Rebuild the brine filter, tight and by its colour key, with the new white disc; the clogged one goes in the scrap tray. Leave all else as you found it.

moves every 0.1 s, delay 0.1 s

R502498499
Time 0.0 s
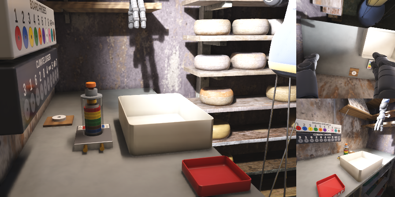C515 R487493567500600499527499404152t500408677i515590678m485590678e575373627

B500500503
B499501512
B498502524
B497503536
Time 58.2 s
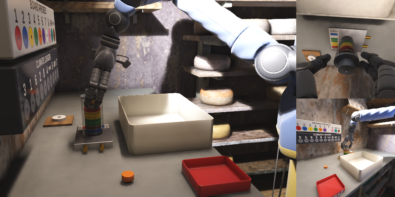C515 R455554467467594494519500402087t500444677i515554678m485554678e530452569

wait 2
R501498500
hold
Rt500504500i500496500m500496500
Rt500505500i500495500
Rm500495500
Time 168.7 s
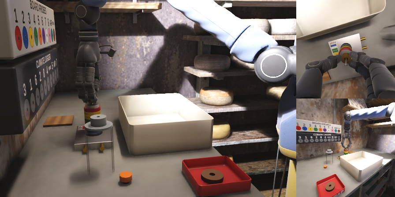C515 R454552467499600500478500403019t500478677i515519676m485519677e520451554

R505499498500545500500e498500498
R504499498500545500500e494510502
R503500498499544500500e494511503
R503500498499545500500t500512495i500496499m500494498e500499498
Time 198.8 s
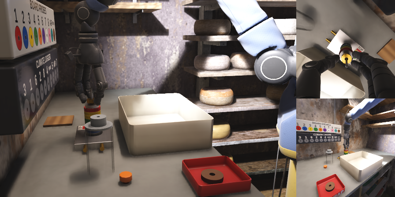C515 R454554466500600500423500564034t500471677i515528679m485527678e543417524

R502498500500493500500
hold
hold
R501499500500501500500t500505500i500494500m500495500e492506505
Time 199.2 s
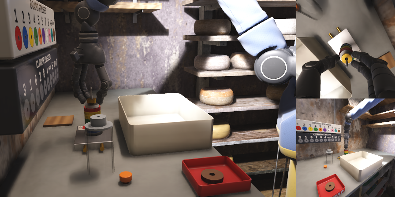C515 R455554466500600500412500547034t500471677i515528679m485527678e543416524

R501499500500503500500e489509509
R501499501500505500500t500505500i500494500m500495500e489511511
R502498500500507500500t500505500i500494500m500495500e489512512
R502498499500512500500t500505500i500499500m500495500e486516517
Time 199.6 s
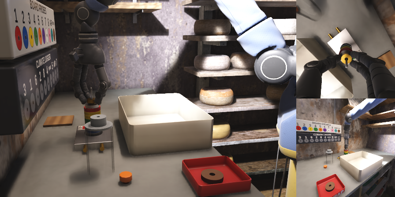C515 R454554466500600500414500551025t500476677i515523679m485523678e541419527

R502498500500518500500t500501500i500497499m500499500e482519520
R501499500500532500500t500507497i500493497m500494498
R501499500500545501500t500513494i500487495m500489495
R501498500500551500500t500514494
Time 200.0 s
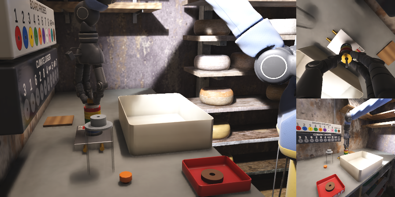C515 R454554466500600499432501573021t500477677i515521679m485521679e536425535

R501498500500552500500t500516493i500487495m500488495
R501498500501552500500t500518493i500486495m500487496
R501497500501552500500
R501497500500552500500
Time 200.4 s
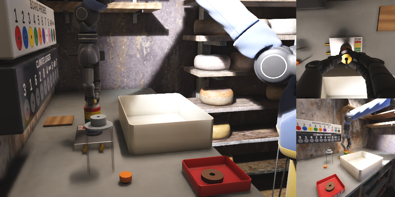C515 R454554466500600500500500600018t500479676i515520678m485519677e531432542

R502497501500552501500m500487495
R502497501500551501500
R502497501500547500500e491512505
R502497501500545500500
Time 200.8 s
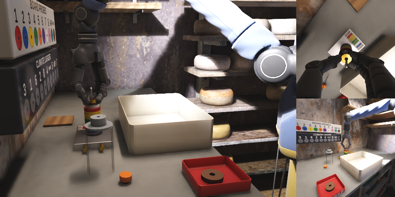C515 R454554466500600500569501573018t500479676i515520678m485519677e527439548

R502497501500548500500
R502497501500551500500
R502497501500551500500
R503497501500550500500
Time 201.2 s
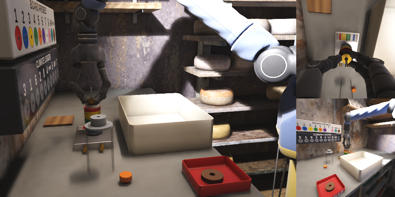C515 R453554466500600499599500511018t500478676i515519678m485519677e524445551

R503497501500550500500
R503497501500550500500
R503497500500548500500
R503497500500546500500e493509500
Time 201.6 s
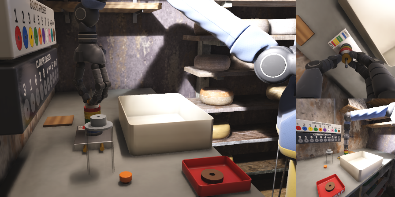C515 R454554467500600500581500442018t500478676i515519678m485519677e520451554

R503497500500545500500e501495494
R503497500500547500500
R503497500500548500500
R503497500500547500500e496504500
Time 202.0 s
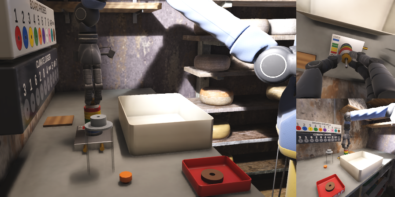C515 R454554467500600500526500404018t500478676i515519678m485519677e520452554

R503497500500545500500
R503497500500544500500e501497497
R503497500500544500500e503494496
R503497499500544501500
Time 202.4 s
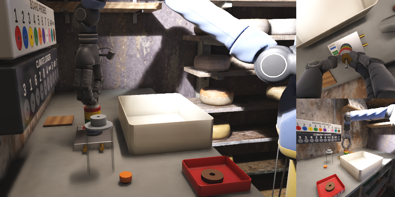C515 R454554467500600500461500408018t500479676i515519678m485519678e519453555

R502497499500544501500e494509502
R502497500499544500500e500499498
R502497499500545500500e501495496
R502497499500547501500
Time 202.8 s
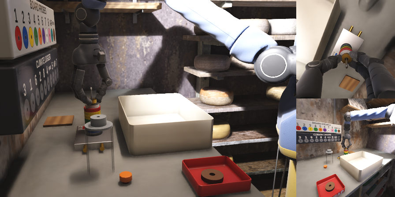C515 R454554467500600500414500450018t500479676i515519678m485519678e520452555

R502497500500544501500
R502497500500526500500
R502497500500509500500
hold
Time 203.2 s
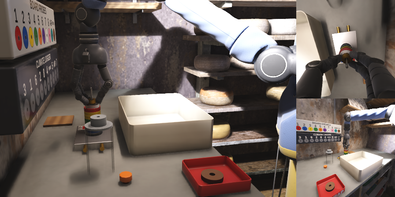C515 R455554467500600500400500503018t500479676i515520678m485520678e518454555

R502498500
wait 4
Rt500513495i500491497m500491497
Rt500504498i500497499m500497499
Rt500499500i500501500m500501500
Rt500498500i500502500m500502500
Rt500497500i500503500m500503500
Rt500496500i500505500m500504500
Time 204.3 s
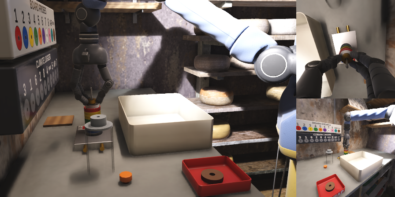C515 R455554466500600500400500504022t500477676i515521678m485522678e518454555

Rt500487500i500514500m500513500
Rt500480500i500525499m500521500
Rt500474500i500526500m500526500
Rt500478500i500521500m500521500
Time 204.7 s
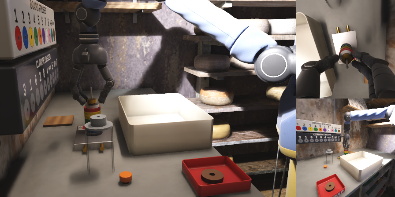C515 R455554466500600500400500504045t500466677i515534678m485533678e518454555

hold
hold
hold
hold
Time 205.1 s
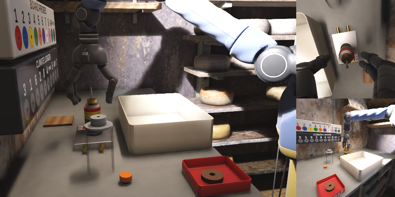C515 R455554466500600500400500504087t500444677i515554678m485554678e518454555

Rm500501500
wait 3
R501496501
R501490501e506487493
R502480500e513475488
R503466500e516472488
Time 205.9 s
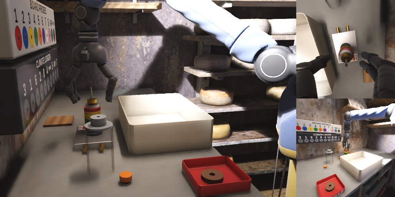C515 R454552467500600500400500504088t500444677i515554678m485554678e520452554

R502458499500499500500e515475487
R502462495501495500500e517470479
R504472488502489500500e517466469
R508484475504478501500e512468459
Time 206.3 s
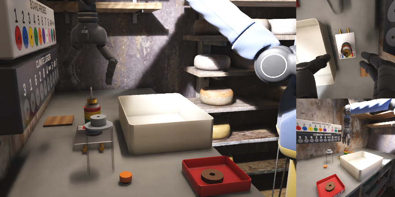C515 R455537465500600501400500499088t500444677i515554678m485554678e528439548

R512493463506467501500e503478454
R515499454508458503500e500483452
R516501450508453504500e503484454
R518502449507452506500e496494466
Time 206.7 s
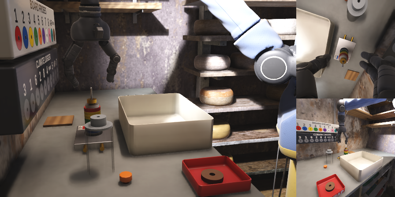C515 R459535449494599510413500450088t500444677i515554678m485554678e532427529

R518505451506452507500e491502479
R517509451504452508500e482513491
R517511452503452508500e481516497
R516511456501456508500e476524506
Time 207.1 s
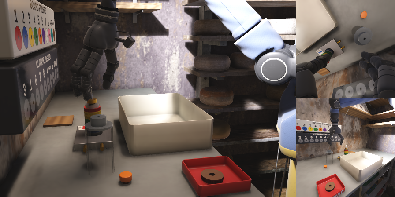C515 R466538427477597509467501406088t500444677i515554678m485554678e530425518

R514508462500462507500e479522509
R509506474499473505500
R506503485498484503500
R504501493498493501500
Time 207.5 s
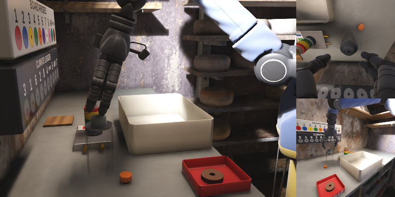C515 R470542413467594496515501401088t500444677i515554678m485554678e523431518

hold
hold
R501498501
R501499501
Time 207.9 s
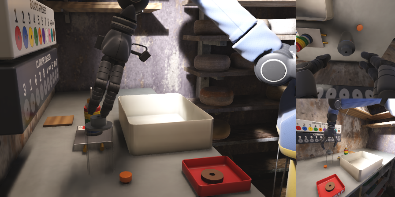C515 R470543412467594494518500402088t500444677i515554678m485554678e523432520

R502504501
R502510501
R501518501
R501524500
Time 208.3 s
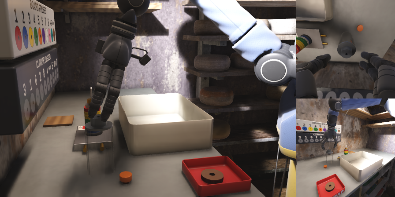C515 R470546412467594494518500402088t500444677i515554678m485554678e522433520

R501527500
R501526501
R501520501
R502513501
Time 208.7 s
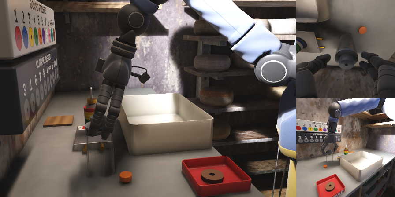C515 R470558412467594494518500402088t500444677i515554678m485554678e517438518

hold
hold
R501498500t500501500i500499500m500499500
Rt500505500i500495500m500495500
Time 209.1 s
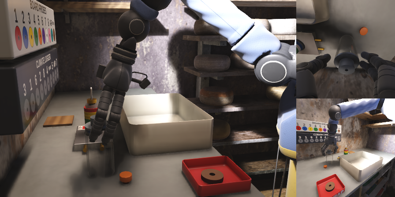C515 R470560412467594494518500402088t500444677i515554678m485554678e516439518

hold
Rt500505500i500495500m500495500
Rt500505500i500495500m500495500
Rt500505500i500495500m500495500
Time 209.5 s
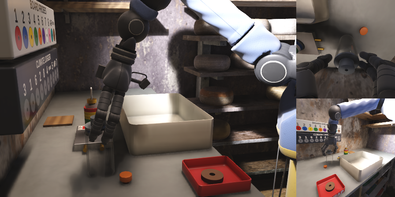C515 R470560412467594494518500402078t500449677i515550678m485550678e516439517

Rt500505500i500495500m500495500
Rt500505500i500495500m500495500
Rt500505500i500495500m500495500
Rt500505500i500495500m500495500
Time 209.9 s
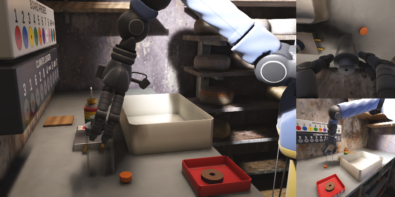C515 R470560412467594494518500402067t500455677i515544678m485544678e516439517

Rt500501500i500499500m500499500
Rt500505499i500496499m500496499
Rt500510498i500493499m500493499
Rt500513497i500490498m500490498
Rt500512498
R502493500t500512498i500490498m500490498
R502486500
R501474504i500490499
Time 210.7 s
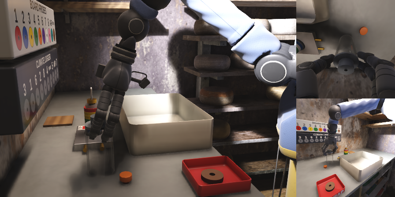C515 R470559412467594494518500402062t500457676i515542678m485542678e516439518

R499461509
R496453518
R494451527
R492451534
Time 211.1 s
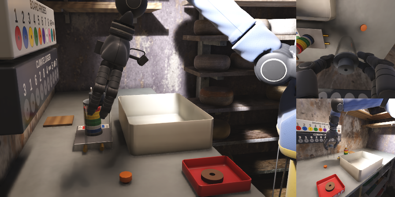C515 R468544417467594493518500402062t500457676i515542678m485542678e521435524

R492450535
R491449535
R492450535
R490455539
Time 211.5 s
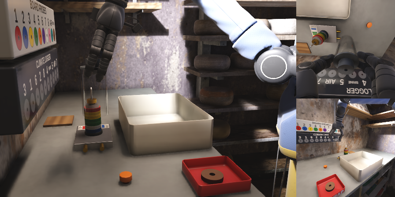C515 R464523432467594493518499402062t500457676i515542678m485542678e529432539

R489463545e526489526
R487475551e530489527
R487486555e522500532
R487499551
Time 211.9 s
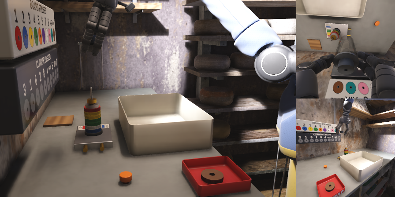C515 R459510452467594493519499402062t500457676i515542678m485542678e541429552

R489509542
R493521528
R498531513
R501538504
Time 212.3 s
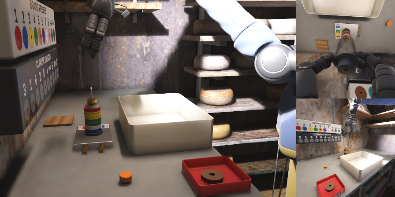C515 R455517467467594493518499402062t500457676i515542678m485542678e543435565

R502540500
R502540500
R502539501
R502532500e487516503
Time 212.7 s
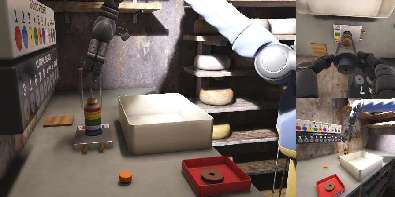C515 R454534468467594494518500402062t500457676i515542678m485542678e537443568

R502523500
R502512500
hold
hold
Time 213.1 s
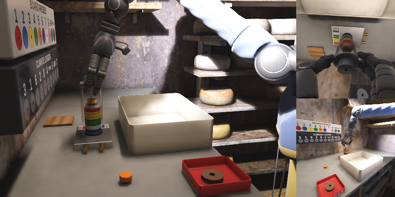C515 R455544468466594494518500402062t500457676i515542678m485542678e533448569

hold
R502500500
R501502500
R501503499
R501503499
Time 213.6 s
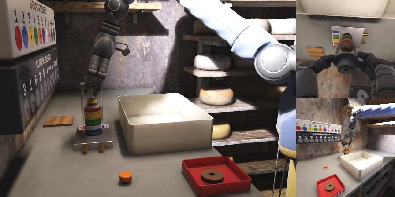C515 R455545468467594494518500402062t500457676i515542678m485542678e533448569

R502504499
R502504500
R502503500
R502503500
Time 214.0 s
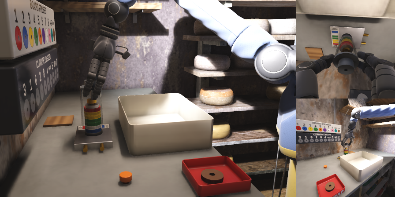C515 R454547467467594494518500402062t500457676i515542678m485542678e531449569

R502503500
R501504500
R501504500
R502504500
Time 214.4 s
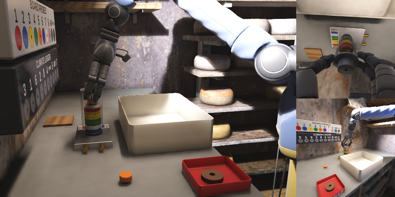C515 R454550467467594494518500402062t500457676i515542678m485542678e530451569

R502503501
R502503501
R501503500
R501504500
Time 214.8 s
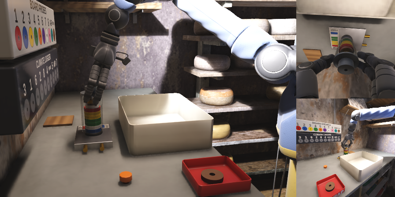C515 R455552467466594494518500402062t500457676i515542678m485542678e530452569

R501504500
R502504501
R502502501
R502498500
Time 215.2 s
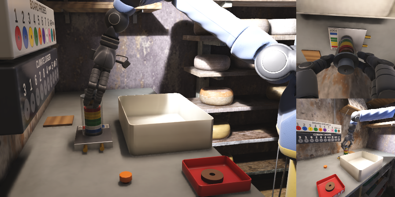C515 R454554467467594494518500402062t500457676i515542678m485542678e529453569

hold
R501498500
hold
hold
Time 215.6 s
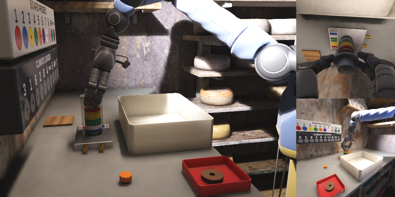C515 R454554467467594494518500402062t500457676i515542678m485542678e529453569

hold
Rt500510498i500492498m500492499
Rt500504500i500497500m500497500
Rt500499500i500501500m500501500
Rt500498500i500502500m500502500
Rt500497500i500503500m500503500
Rt500496500i500504500m500504500
Rt500494500i500506500m500506500
hold
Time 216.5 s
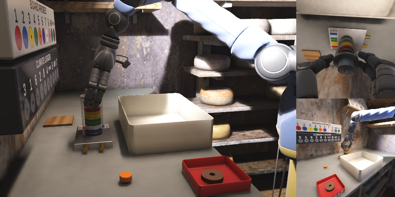C515 R454554467467594494518500402070t500453677i515546678m485546678e529453569

Ri500503500
hold
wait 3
R502492500
R502483500
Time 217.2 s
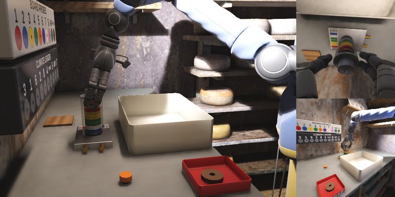C515 R454554467467594494518500402078t500449676i515550678m485550678e529453569

R501469500
R502458500
R504459496500497500500
R506469490501493499500
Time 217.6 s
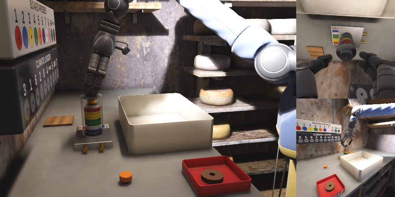C515 R455541467466594493519500402078t500449676i515550678m485550678e533448569

R511482478501485497500
R517493465502476496500
R522500455503469495500
R525503449503465494500e486493472
